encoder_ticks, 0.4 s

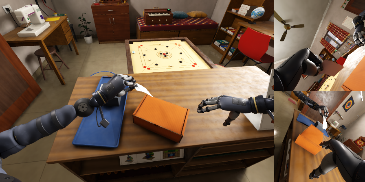R joints 34 51 -25 98 101 -76 -53, 508 -226 115, 6 26 -97, 22 94 26, 96, tips 15 -12 123, 21 106 124, 4 106 126, -13 107 122, -28 104 102. L joints 18 57 -36 123 107 7 -62, 530 129 203, 74 -51 -44, -25 41 -88, 0, tips 15 -39 124, 21 -51 125, 3 -50 125, -12 -45 121, -28 -49 109. Torso joints 636. Base. Head 14 44. Camera 130 19 572, 70 17 -70, 24 -97 0
2440,2627,1764,3158,3196,1188,1448,96,15,-12,123,21,106,124,4,106,126,-13,107,122,-28,104,102,2250,2693,1643,3446,3264,2125,1345,0,15,-39,124,21,-51,125,3,-50,125,-12,-45,121,-28,-49,109,636,0,0,2048,2204,2550

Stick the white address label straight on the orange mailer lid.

2439,2627,1764,3157,3196,1188,1447,96,14,-11,123,21,106,124,4,107,126,-13,107,122,-28,104,102,2398,2629,1353,3527,3519,2507,980,0,17,-53,119,20,-43,121,4,-45,123,-12,-46,121,-28,-49,109,637,0,0,2048,2204,2550
